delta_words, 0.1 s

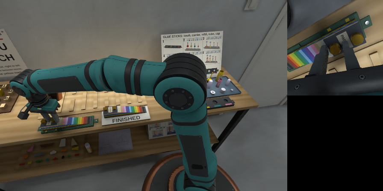R -414 606 434, 1 100 0, -100 1 7, 29. Camera 1448, 2 71 71, 100 -2 0

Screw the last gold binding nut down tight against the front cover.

R right 0 ccw 34
